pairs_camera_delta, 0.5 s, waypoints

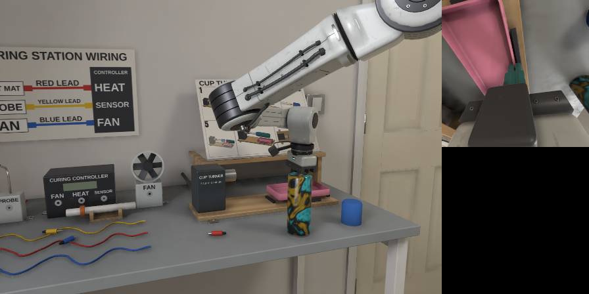R 240 138 1029, -1 98 21, 29 21 -93, 2. Base. Camera 358, -1 -99 -17

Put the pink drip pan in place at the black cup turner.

position x=-1 y=+7 z=+1 rotation rx=+0.1 ry=+0.0 rz=+0.0 grip=-2 | base forward=+0 left=+0 turn_left=+0.0
